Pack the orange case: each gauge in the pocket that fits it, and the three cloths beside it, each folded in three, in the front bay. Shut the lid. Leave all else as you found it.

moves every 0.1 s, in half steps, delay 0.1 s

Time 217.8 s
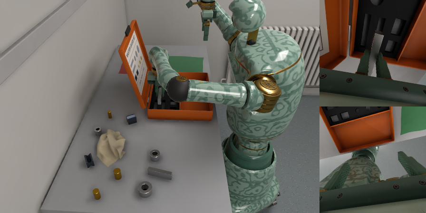C538 R554626547501600500507500600110e562601612 L496686505501600500600499492016e516627435

L469538527
L480538514
L489536506
L496534501
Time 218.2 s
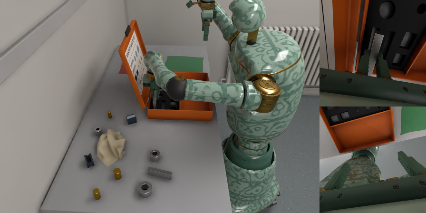C538 R554626547501600500507500600110e562601612 L490694511501600500600499493016e516632443

L500528498
L502520498
L502512500
hold
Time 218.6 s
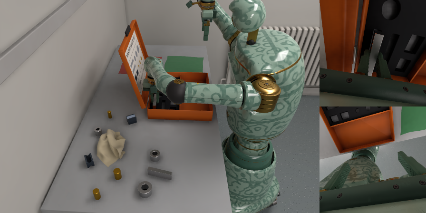C538 R554626547501600500507500600110e562601612 L490700511500600500600500493016e516636444

L502500500
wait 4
L502494500
hold
hold
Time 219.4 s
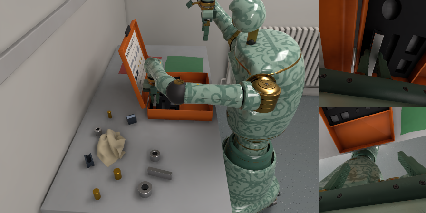C538 R554626547501600500507500600110e562601612 L490701511500600500600500493016e516637444

hold
L502498500
L502500500
L502504500
L502506500
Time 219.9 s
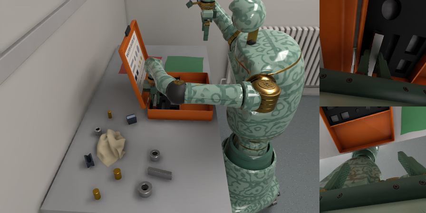C538 R554626547501600500507500600110e562601612 L490701511500600500600500493016e516637444

L502508500
L500508500
L500508500
L502508500
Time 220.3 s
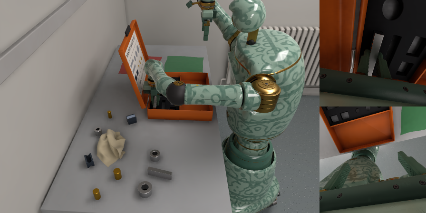C538 R554626547501600500507500600110e562601612 L490704511500600500600500493016e516639444

L502504498
L502502498
hold
hold
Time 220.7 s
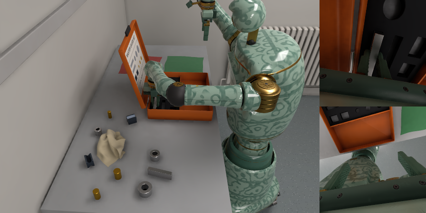C538 R554626547501600500507500600110e562601612 L490706510500600500600500493016e516640444

L502500500498500500510
L502500500500500500505
hold
L500500500
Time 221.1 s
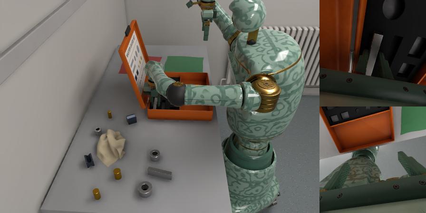C538 R554626547501600500507500600110e562601612 L490705510500600500600500493021e516640444

hold
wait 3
L500492500
L500484500
L500468500
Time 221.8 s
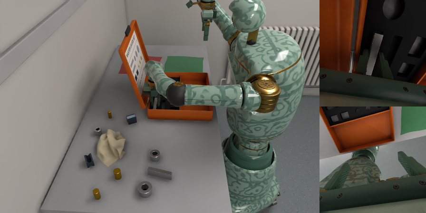C538 R554626547501600500507500600110e562601612 L490705510500600500600500493021e516640444

L502456498
L505442493
L511438483498496500504
L521440465498492500500
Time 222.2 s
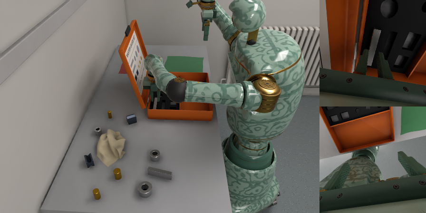C538 R554626547501600500507500600110e562601612 L490695510500600500600500493021e516634443

L534446446500488500503
L539454433500484500500e505478423
L540460427500482500500e510486416
L535468421500478498500
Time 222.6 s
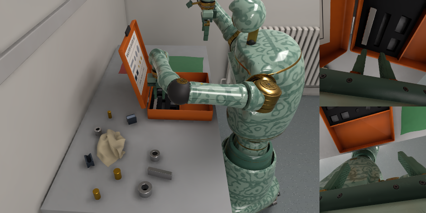C538 R554626547501600500507500600110e562601612 L497684498499600500600501503028e516627431

L526472419500476498504
L516480417498472498500
L507488415498470498500
L501496412500466498500
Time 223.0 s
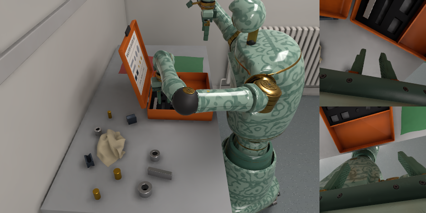C538 R554626547501600500507500600110e562601612 L502679481499600500598501521032e520625414

L496498411500464498504
L494498409498464500500
L494500411498464500500
L496500411500464500500
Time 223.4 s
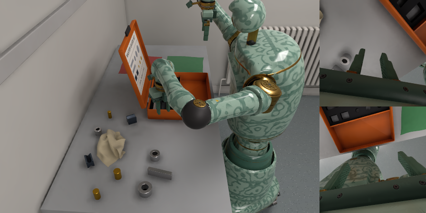C538 R554626547501600500507500600110e562601612 L501679463499600500589501545036e527626398

L494500411500464498503
L494498411498464498500
L494498411498464500500
L494498411498466500500
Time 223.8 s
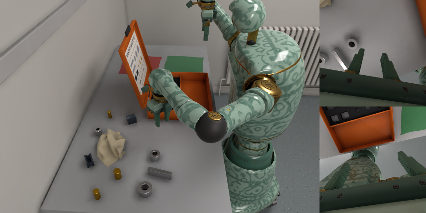C538 R554626547501600500507500600110e562601612 L499679444500600500574500567039e536627385

L494500411500466500503
L494500411500464500500
L494500411498464500500
L494498411498464500500
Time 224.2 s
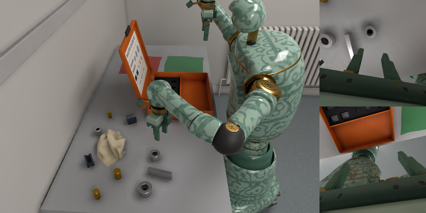C538 R554626547501600500507500600110e562601612 L498679425500600500555500584042e547629375

L495500413498466500503
L495512424498470500500
L496528440500476500500
L496546462500484500500
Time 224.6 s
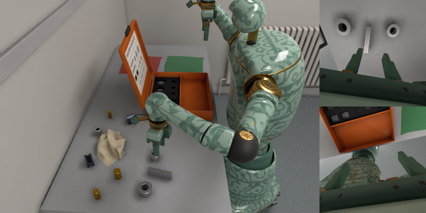C538 R554626547501600500507500600110e562601612 L496681408500600500534500594045e555631369

L498558480498492500500
L501558494
L502548500500500500500
L502534500
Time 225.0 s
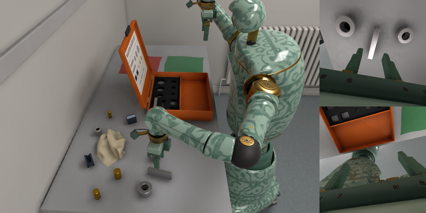C538 R554626547501600500507500600110e562601612 L496692404500600499529501596045e557635367

L502522500
hold
L500502502
hold
